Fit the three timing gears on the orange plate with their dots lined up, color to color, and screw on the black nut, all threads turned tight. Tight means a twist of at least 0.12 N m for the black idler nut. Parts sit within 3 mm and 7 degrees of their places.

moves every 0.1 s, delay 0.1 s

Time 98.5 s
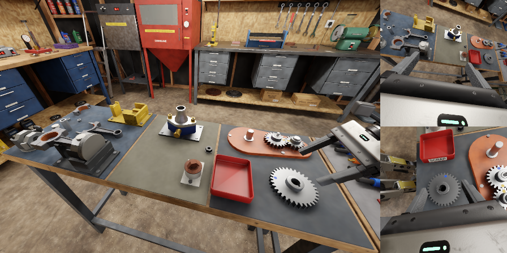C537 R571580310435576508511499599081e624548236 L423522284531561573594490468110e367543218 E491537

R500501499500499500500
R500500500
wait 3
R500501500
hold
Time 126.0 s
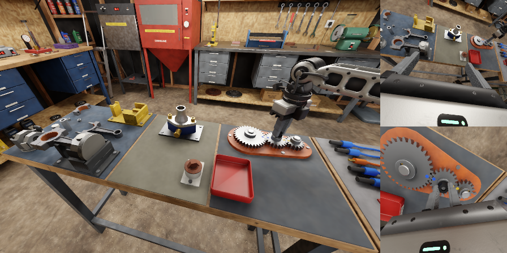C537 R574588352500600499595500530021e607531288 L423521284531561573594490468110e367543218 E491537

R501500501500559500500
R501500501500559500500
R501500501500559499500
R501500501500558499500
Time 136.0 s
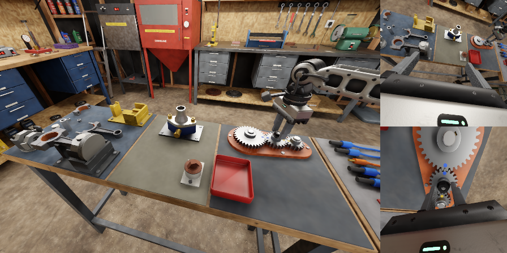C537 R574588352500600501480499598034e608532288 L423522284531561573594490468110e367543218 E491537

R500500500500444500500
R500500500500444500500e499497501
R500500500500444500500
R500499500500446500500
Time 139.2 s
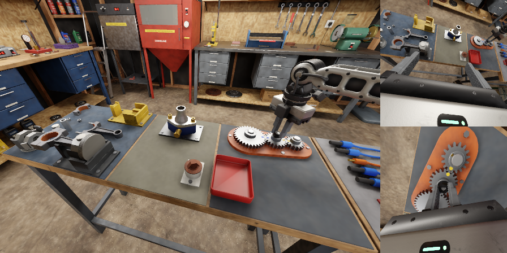C537 R574589352500600500530500405021e607531288 L423522284531561573594490468110e367543218 E491537

R501500500500554500500
R501500500500548500500
R501500500500529500500e499496501
R501500500500510500500
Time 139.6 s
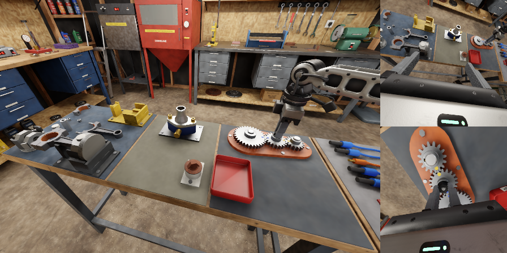C537 R574589352499600500454500411021e607530288 L423522284531561573594490468110e367543218 E491537

hold
hold
R501500500500500500513
hold
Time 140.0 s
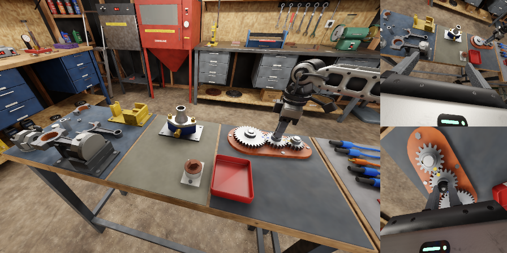C537 R574588352499600500453500412022e607530288 L423522284531561573594490468110e367543218 E491537

hold
hold
R500500500500496500500
R500500500500479500500
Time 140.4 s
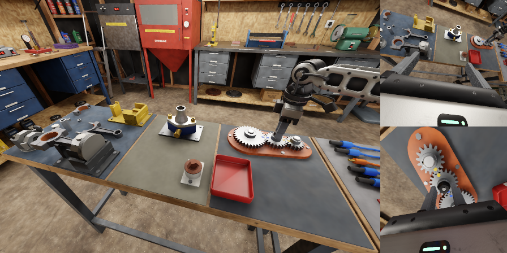C537 R574588352499600500455500411034e608530288 L423522284531561573594490468110e367543218 E491537

R500500500500461500500
R500500500500451500500
R500500500500446500500
R500500500500444500500
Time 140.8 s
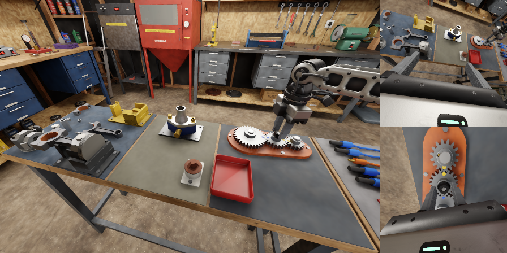C537 R574588352500600500512500401034e607530288 L423522284531561573594490468110e367543218 E491537

R499500500500444500500
R499500500500444500500e499498501
R500500500500444500500
R500500500500444500500
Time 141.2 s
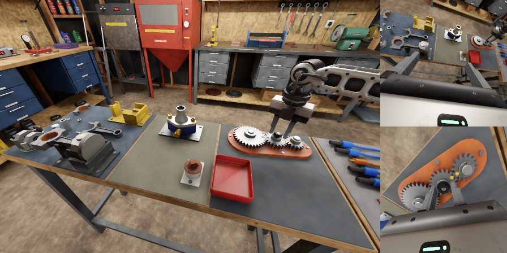C537 R574589352500600499583499445034e607531289 L423522284531561573594490468110e367543218 E491537

R501501500500444500500
R500500500500444500500
R500500500500444500500e501498498
R500500500500444500500
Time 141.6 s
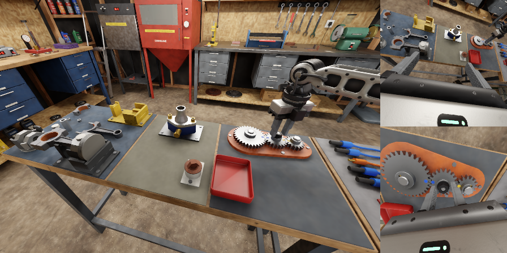C537 R574589352501600499596499527034e607531289 L423522284531561573594490468110e367543218 E491537

R500500500500444500500
R500500500500444500500
R500500500500444500500
R500500500500444500500
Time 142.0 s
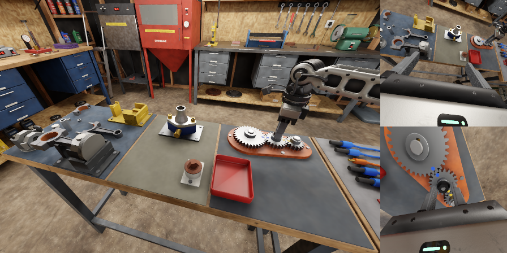C537 R574589352501600500543499590034e608531288 L423522284531561573594490468110e367543218 E491537

R500500500500444500500e500498500
R500500500500444500500
R500499500500443500500
R500500500499444500500
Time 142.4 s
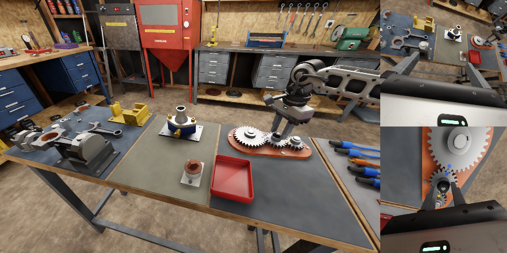C537 R574589352500600501449499586034e608532288 L423522284531561573594490468110e367543218 E491537

R500500500499444500500
R499500500500444500500
R500500500500447500500e499498501
R500500500500460500500
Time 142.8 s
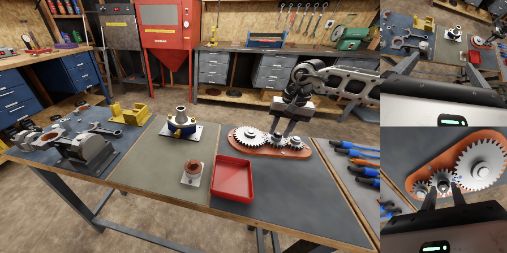C537 R574589352500600500404500529034e608533288 L423522284531561573594490468110e367543218 E491537

R500500500500475500478
R500500500500488500500
hold
hold
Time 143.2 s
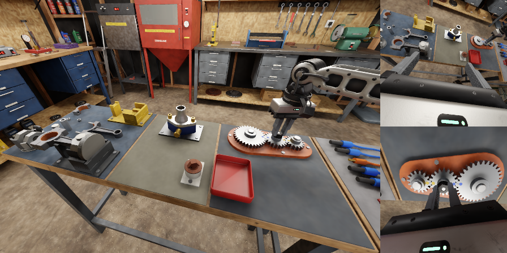C537 R574588352500600500400500496021e608532288 L423521284531561573594490468110e367542218 E491537

R501500500500504500500
R501500500500521500500
R501500500500540500500
R500500500500552500500
